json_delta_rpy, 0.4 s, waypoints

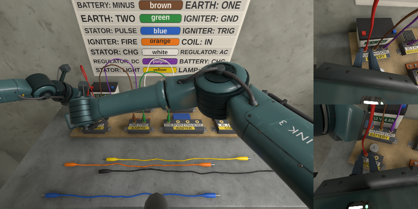R 499 246 80, 61 36 -71, 51 -86 0, 17. L 615 286 81, 66 -24 -71, -34 -94 -1, 17. Base. Head 0 40. Camera 114 0 468, 76 0 -64, 0 -100 0

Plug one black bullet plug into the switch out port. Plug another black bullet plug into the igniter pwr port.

{"right": {"position": {"x": -28.4, "y": -77.0, "z": 142.8}, "rotation": {"roll": -11.0, "pitch": 7.0, "yaw": 5.7}}, "left": {"position": {"x": -43.9, "y": -7.6, "z": 142.4}, "rotation": {"roll": 10.2, "pitch": 8.2, "yaw": -6.0}}, "base": {"forward": 0.1, "left": -0.1, "turn_left": 0.0}}
